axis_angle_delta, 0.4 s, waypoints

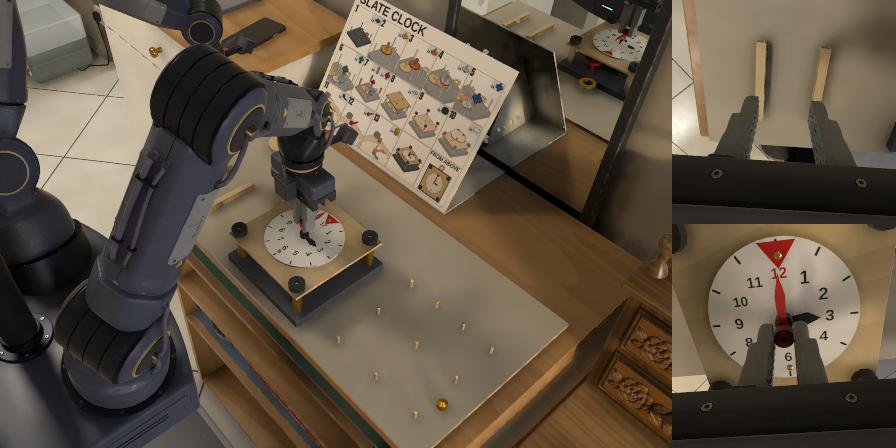R 426 -120 124, 0 0 -100, -1 -100 0, 15. L 442 161 142, 1 -1 -100, 1 -100 1, 40. Base. Camera -46 -748 914, 46 53 -71, 76 -65 1

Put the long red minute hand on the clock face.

right position: 0.0 0.0 -0.6; gripper: 0.0
left position: 0.0 0.0 0.0
base: 0.0 0.0 0.0
